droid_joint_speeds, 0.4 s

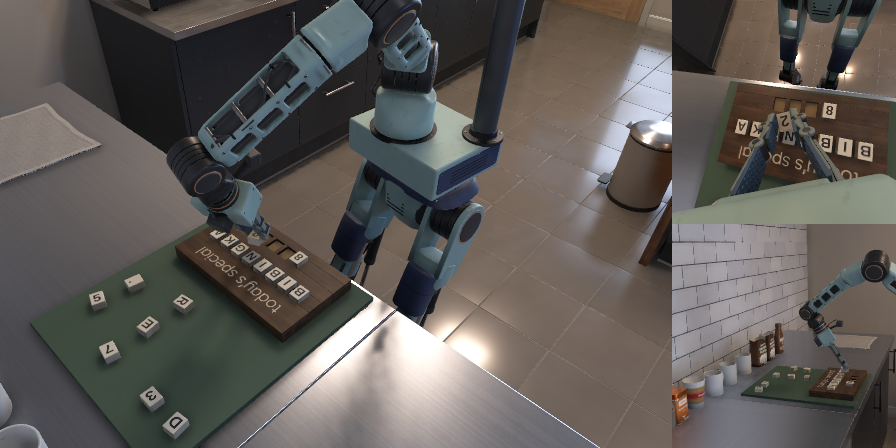R joints -37 49 -39 90 14 78 143, 443 23 103, -45 -27 -85, -52 86 0, 23. Torso joints 398. Base. Camera 842 745 806, -49 -59 -65, -77 63 1

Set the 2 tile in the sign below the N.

[0.10, -0.02, -0.08, 0.24, 0.36, 0.01, 0.44, 0.89, 0.000, 0.000, 0.000, 0.000]
